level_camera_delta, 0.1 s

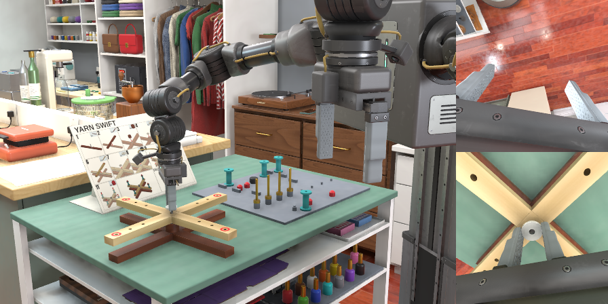R -165 502 1440, 0 100 0, -27 0 96, 29. L 149 179 674, 0 100 0, 30 0 -95, 110. Base. Camera 600, 0 24 97, 100 1 0

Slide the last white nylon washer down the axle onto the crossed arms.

R499502500500500500471 L500500500 B500500500
